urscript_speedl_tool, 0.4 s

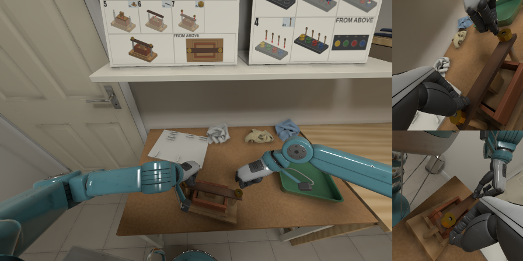R 174 480 214, 0 100 1, -100 0 -3, 0, tips 13 42 124, 17 49 125, 7 45 63. L -19 485 231, 1 100 1, -56 1 -83, 0, tips 27 -49 122, 18 -46 123, 6 -45 63. Base. Head 11 43. Camera 626, 0 68 73, 100 0 0

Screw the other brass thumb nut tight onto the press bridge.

speedl(in_tool([0.000, 0.000, -0.001, 0.00, 0.00, 0.13]), a=5) # right
rq_move(254) # right
set_thumb([0.000, 0.000, 0.000]) # right
set_index([0.000, 0.000, 0.000]) # right
set_middle([0.000, 0.000, 0.000]) # right
speedl(in_tool([0.000, 0.000, 0.000, 0.00, 0.00, 0.00]), a=5) # left
rq_move(255) # left
set_thumb([0.000, 0.000, 0.000]) # left
set_index([0.000, 0.000, 0.000]) # left
set_middle([0.000, 0.000, 0.000]) # left
set_base([0.000, 0.000, 0.000])
set_head([0.00, 0.00])
